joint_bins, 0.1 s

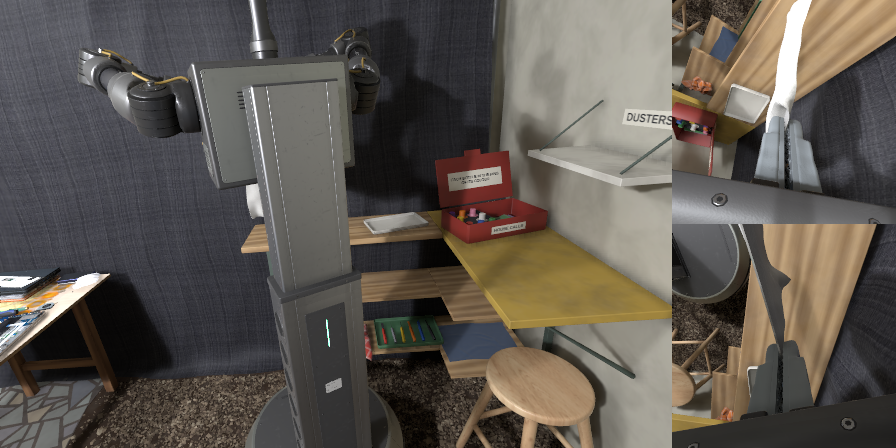R joints 119 30 -113 129 -68 14 97, 422 -199 336, 0 0 -100, 100 0 0, 2. L joints 111 25 -113 125 -33 2 -79, 422 9 345, 0 -57 -82, 100 0 0, 2. Torso joints 838. Base. Camera -853 235 548, 86 -36 -36, -41 -91 -8

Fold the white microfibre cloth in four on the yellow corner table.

128 129 128 127 128 128 126 1 128 127 128 127 128 128 128 4 128 128 128 124
